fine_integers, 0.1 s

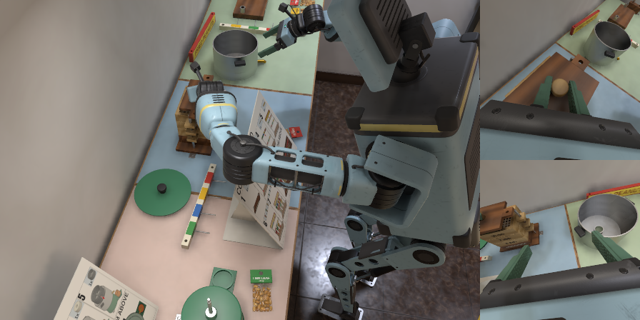R 613 -287 250, 76 24 -60, 29 -96 -1, 110. L 711 9 225, 55 -56 -62, -71 -70 1, 29. Base. Camera 77 925 1220, 29 -55 -78, -89 -46 -1
61305,-28671,25040,-26634,-3900,-13253,10968,71075,900,22471,23598,-9771,11394,2870,0,0,0

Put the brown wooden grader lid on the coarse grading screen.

61277,-28674,25062,-26605,-3916,-13282,10968,73143,630,22467,23485,-9797,11362,34,-7,0,0
